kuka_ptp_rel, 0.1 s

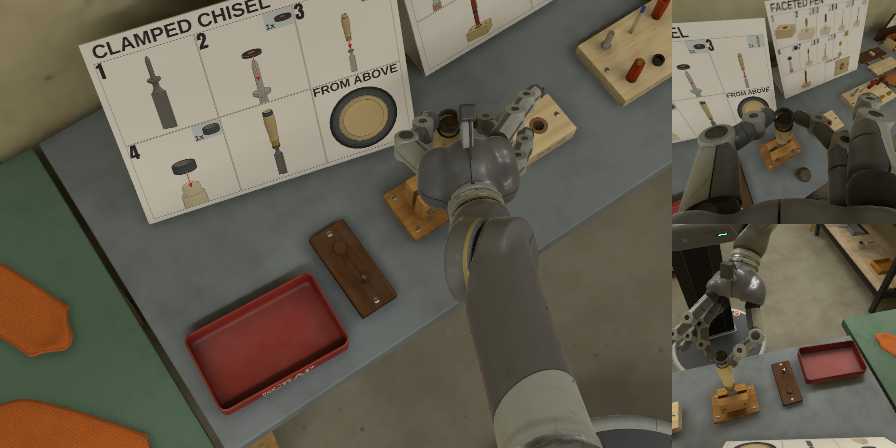R joints -75 51 -73 126 42 0 111, 655 -28 1058, 67 -51 -55, -60 -80 0, 24, tips 0 -25 175, 30 103 174, 0 22 177, -30 96 176. Torso joints 790. Camera 333 425 2106, 28 -23 -93, -66 -76 -1

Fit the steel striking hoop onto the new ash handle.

PTP_REL {A1 0.26, A2 0.05, A3 0.50, A4 0.11, A5 0.23, A6 -0.51, A7 0.22}
GRIP(9.0)
